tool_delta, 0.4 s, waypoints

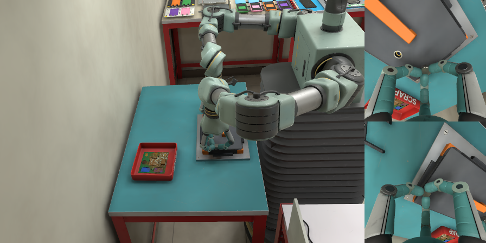R 60 791 1042, 0 100 0, -6 0 -100, 12, tips 0 -12 130, 15 -1 131, -12 9 131. L 47 791 846, 0 100 0, 94 0 -33, 12, tips 0 16 132, 6 -13 131, -9 -7 130. Base. Camera 825, -5 62 78, 100 9 0

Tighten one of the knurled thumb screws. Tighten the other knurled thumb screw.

R500502499500500499507t500496500i504502500m497502500 L502501498500500500506t500504500i503498500m497498500 B500500500
